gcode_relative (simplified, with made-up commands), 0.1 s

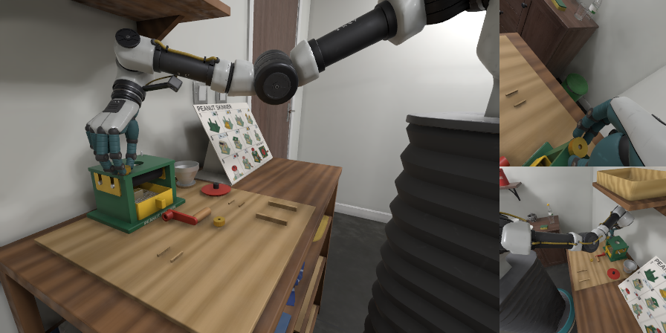R 529 -496 153, 0 0 -100, 67 74 0, 20, tips 15 29 125, 24 65 126, 6 65 126, -10 40 66, -21 39 60. Base. Camera 572 45 303, -53 -79 -29, -83 55 2

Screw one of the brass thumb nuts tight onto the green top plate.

G91 G1 X0.0 Y0.0 Z0.0 A0.1 B0.0 C-1.5 S4.0
M100 (thumb) 1.0 6.9 -2.0
M100 (index) -0.1 -2.9 -0.9
M100 (middle) 0.0 -3.0 -0.8
M100 (ring) 0.1 0.0 -2.7
M100 (little) -0.1 -0.4 -2.6
